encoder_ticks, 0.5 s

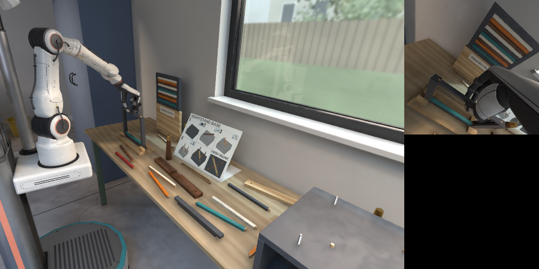R joints -42 3 115 -43 41 44, 508 334 1011, -3 -1 -100, 99 17 -4, 7, tips 21 53 176, 33 82 177, 8 81 177, -14 61 80, -31 59 72. Torso joints 499. Base. Camera 108 -1155 1461, 51 77 -38, 84 -54 5
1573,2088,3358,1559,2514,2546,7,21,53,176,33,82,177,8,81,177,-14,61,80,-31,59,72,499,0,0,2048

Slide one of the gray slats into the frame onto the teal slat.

1574,2117,3385,1526,2459,2618,0,23,81,165,31,69,173,7,67,170,-14,61,79,-31,59,72,499,0,0,2048
